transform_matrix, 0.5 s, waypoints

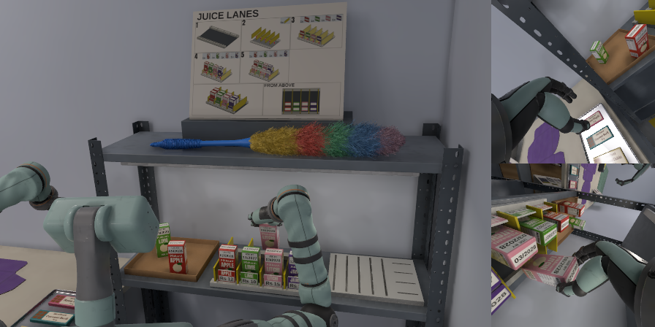R 550 -322 162, 77 -23 -60, 26 96 -4, 43, tips 13 11 104, 18 66 105, 4 66 105. L 491 208 187, 0 0 -100, -99 13 0, 48, tips 12 -9 104, 17 -70 105, 4 -70 105. Base. Camera -478 -273 648, 96 1 -29, -1 -100 -4
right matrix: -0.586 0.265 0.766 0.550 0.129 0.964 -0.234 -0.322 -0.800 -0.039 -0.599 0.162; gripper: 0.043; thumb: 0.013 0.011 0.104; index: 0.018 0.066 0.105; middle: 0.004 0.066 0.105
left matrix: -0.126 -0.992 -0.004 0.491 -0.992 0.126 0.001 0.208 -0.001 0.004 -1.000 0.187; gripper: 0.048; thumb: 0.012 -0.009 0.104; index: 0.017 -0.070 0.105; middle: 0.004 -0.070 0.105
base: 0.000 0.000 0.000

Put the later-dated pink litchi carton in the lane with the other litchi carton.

right matrix: -0.604 0.269 0.750 0.547 0.128 0.962 -0.242 -0.343 -0.787 -0.050 -0.615 0.155; gripper: 0.028; thumb: 0.015 0.034 0.100; index: 0.018 0.050 0.102; middle: 0.004 0.057 0.103
left matrix: -0.126 -0.992 -0.004 0.492 -0.992 0.126 0.000 0.208 0.000 0.004 -1.000 0.188
